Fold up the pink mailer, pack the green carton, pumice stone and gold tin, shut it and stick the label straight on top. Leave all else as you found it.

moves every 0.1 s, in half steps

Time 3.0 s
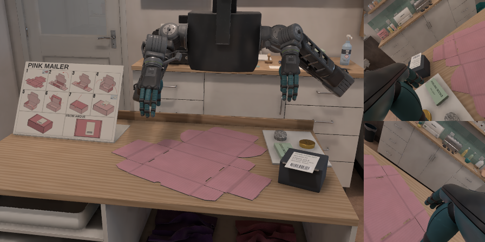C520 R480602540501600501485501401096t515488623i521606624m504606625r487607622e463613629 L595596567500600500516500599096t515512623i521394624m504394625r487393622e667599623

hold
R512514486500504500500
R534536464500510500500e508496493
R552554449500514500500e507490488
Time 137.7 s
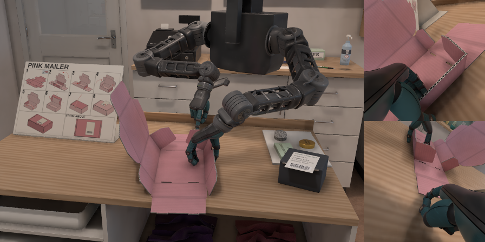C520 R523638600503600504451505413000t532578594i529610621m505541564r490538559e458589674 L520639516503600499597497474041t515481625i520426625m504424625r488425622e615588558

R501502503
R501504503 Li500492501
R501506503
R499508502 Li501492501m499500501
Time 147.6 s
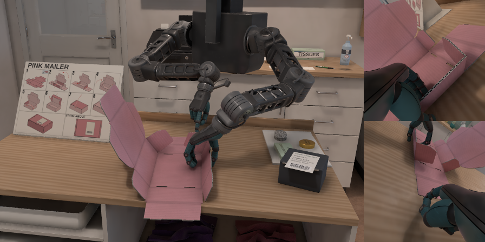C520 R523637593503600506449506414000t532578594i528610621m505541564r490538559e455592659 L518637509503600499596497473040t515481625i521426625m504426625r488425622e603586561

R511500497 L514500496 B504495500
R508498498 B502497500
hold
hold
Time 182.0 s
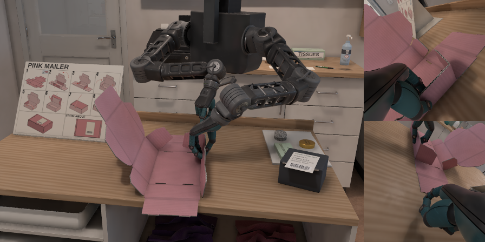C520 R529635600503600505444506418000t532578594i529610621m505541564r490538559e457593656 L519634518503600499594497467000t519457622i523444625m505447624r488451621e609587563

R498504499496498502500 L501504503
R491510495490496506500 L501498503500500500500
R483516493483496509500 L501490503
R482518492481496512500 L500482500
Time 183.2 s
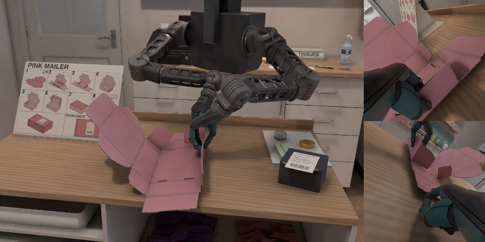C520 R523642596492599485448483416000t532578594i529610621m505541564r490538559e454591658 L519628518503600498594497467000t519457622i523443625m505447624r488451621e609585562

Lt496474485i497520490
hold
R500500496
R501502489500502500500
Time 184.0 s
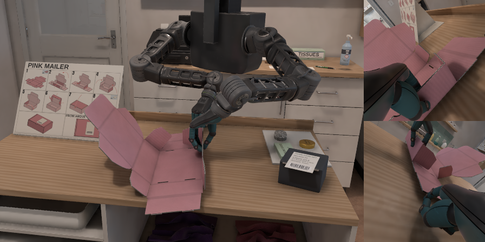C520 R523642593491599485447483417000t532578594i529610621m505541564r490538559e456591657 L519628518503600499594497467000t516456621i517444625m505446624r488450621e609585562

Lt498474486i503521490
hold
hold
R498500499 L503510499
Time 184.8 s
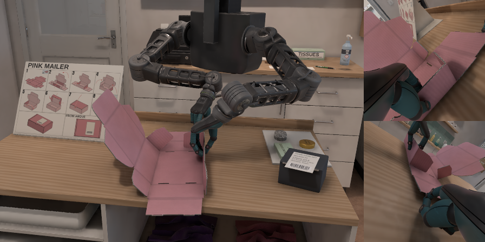C520 R522642593491598485448482416000t532578594i529609622m505541564r490538559e455591657 L520632518503600499595497467000t516456622i518443625m505446624r487450621e610586563

R496500500500498500500 L505522499
R496500500i500502500 L503518499
R497498498500498500500 L502516501r501504498
R498488496496498502500 L502518501
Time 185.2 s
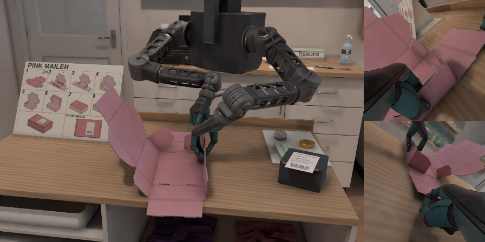C520 R521642592491598485449482416000t532578594i528608622m505541564r490538559e454591658 L520634518502600498595498468000t517456622i520443625m505447624r488451621e610587563

R499478495494500503500i500503499
R500470491493500505500
R500468488493500505500 Lt497474486r500502499
R499478490i501503498
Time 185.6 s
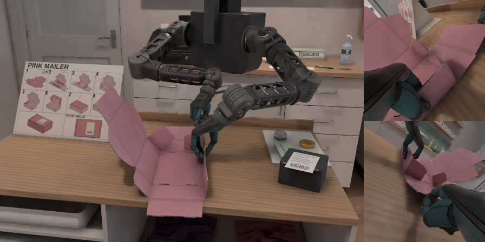C520 R521637591489597480450477417000t532578594i528609622m505541564r490538559e454589657 L520634518502600498595498467000t517456622i520443625m505447624r488451621e610587563

hold
Ri502503498 Lr500501500
hold
R500500500500500500500i502504498
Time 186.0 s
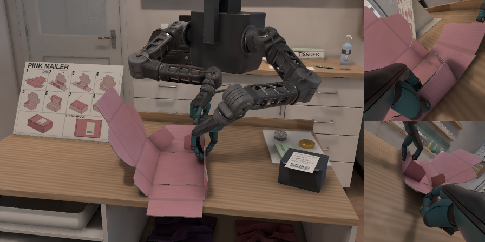C520 R521636590488597479450476417000t532578594i528609622m505541564r490538559e454588657 L520634518502600498595498467000t517456622i520443625m505447624r487451621e610587563

R501492494497500501500 Lr500499500
R503476483495500504500e507482488
R499460474496494502500e500470488
R491448467500484500500 Lt496474486m499507497r501504498
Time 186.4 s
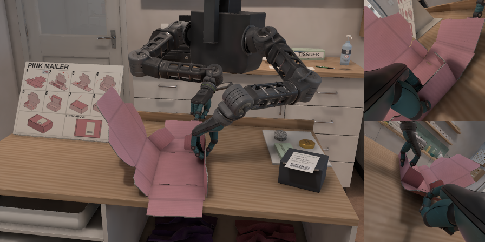C520 R521630587487596476452473416000t532578594i529610621m505541564r490538559e454585655 L520634518502600498595498467000t517456622i520443625m505447624r487450621e610587563

R472442461506476497500i501502500
R455436454512470495500i501501500 Lm500507497r501502499
R440436447517466494500i501502500
R432440445520464493500i500502499e447450532
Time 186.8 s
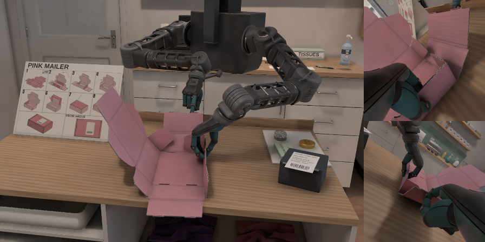C520 R512618577494598483471482406000t532578594i530611621m505541564r490538559e445577659 L520634518502600498595498467000t516456622i520444625m504447624r488451621e610587564

R435448440517466494500e461454524
R443456431509470496500i499502499e480466511
R458470441504478498500i499501500 Lr500501500
R478484469
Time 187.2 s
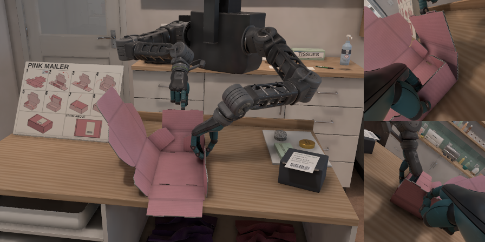C520 R502611566499599490488490401000t532578594i529611621m505541564r490538559e441570662 L520634518502600498595498467000t517456622i520443625m504447624r488451621e610587563

R495496493
hold
Ri500502499
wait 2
Ri500501499
R501502503
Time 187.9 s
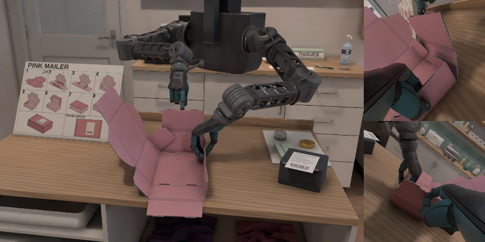C520 R502610565499599489488489401000t532578594i529610621m505541564r490538559e441570661 L520634518502600498595498467000t516456622i520443625m504447624r488451621e610587563

hold
Ri500501500
hold
Lr499500500
Ri501500500
L503518502511500497500
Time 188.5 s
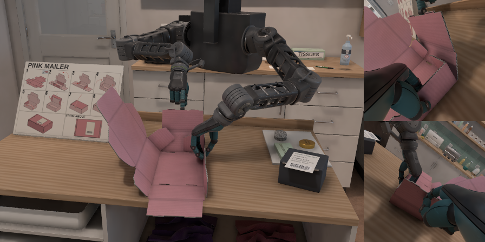C520 R502611565499599489488489401000t532578594i529610621m505541564r490538559e441570662 L520634518502600499595498467000t516456622i520443625m504447624r487450621e610587563

L503520499524500498500r500499501
L501520498534500496500
L503522499537502496500t503474486i500518492m501508496r501502499
Ri500500499 L502522501537502496500
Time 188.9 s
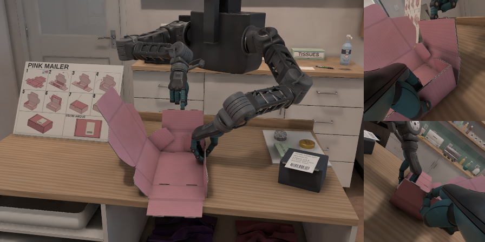C520 R502611565499599489488489401000t532578594i529610621m505541564r490538559e441570662 L520634517503598521594504467000t518456622i520444625m504447623r488450621e602588562

L502522501537500496500
L502522504532500496500
Ri499500500 L503520506525500496500
Ri499499500 L502518508515500497500
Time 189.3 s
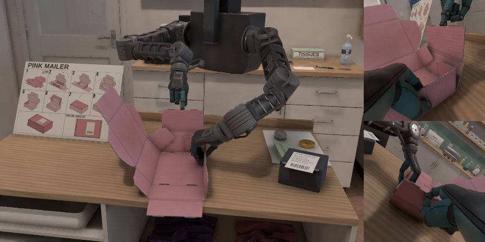C520 R502610565499599489488489401000t532578594i529608621m505541564r490538559e441570662 L520635517504592539595509469000t519456622i520444625m505447623r488451621e590587561

Ri499499501 L503518511
Lt499474486i500518492m500507497
Ri500501500
Ri501503499
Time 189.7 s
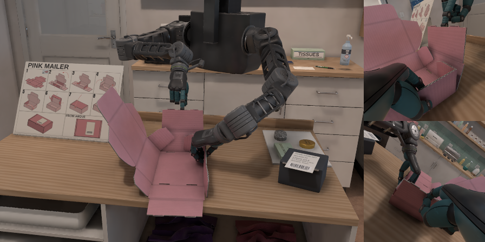C520 R502610565499599489488489401000t532578594i528607622m505541564r490538559e441570662 L520635517504591540595510469000t520457622i523444625m505448623r488451621e589587561

hold
Ri501504499
Ri500501500
Rt500497504m500499501
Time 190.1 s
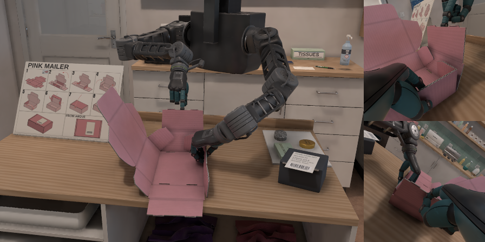C520 R502610565499599489488489401000t532578595i528609622m505541564r490538559e441570662 L520635517504591540595510469000t520457622i524444625m505448623r488451621e589587561

Rt499480520i497499502m500498516r500497508
Rt493453530i496498502m500516546r499502535 Lt496474486m500507498
Rt488430525i496497502m499544556r498531558
Rt487439511i497498501m499564539r498568550
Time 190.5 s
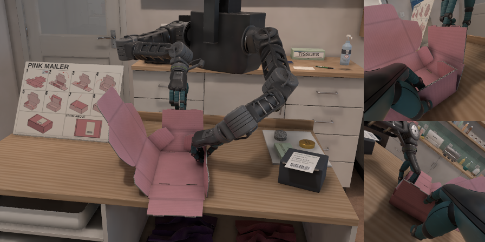C520 R502610565499599489488489401052t524520627i524606624m505568620r489552611e441570662 L520635517504591540595510469000t520457622i524444625m504448624r488451621e589587561

Rt489456498i497500500m499549514r498564524
Rt493478496i497501500m500526501
Rt497489497m500510499r500513498
Rm500506499 Li496519491m500507496
